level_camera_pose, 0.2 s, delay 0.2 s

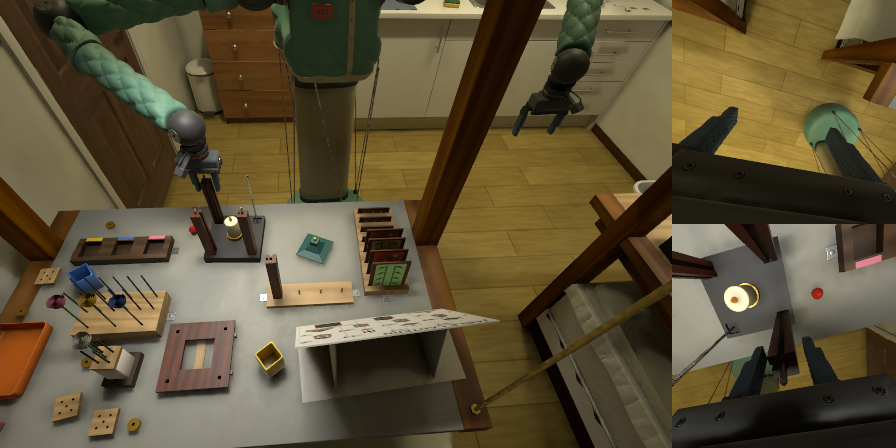R -356 751 741, 0 100 0, -100 0 -3, 46. L 648 653 927, 0 100 0, -99 0 -13, 110. Base. Camera 937, 3 78 63, 100 -3 0
R411688435500600500400500497046 L662663482500600500401500487110 B500500500

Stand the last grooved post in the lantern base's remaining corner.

R411681435500600500400500497046
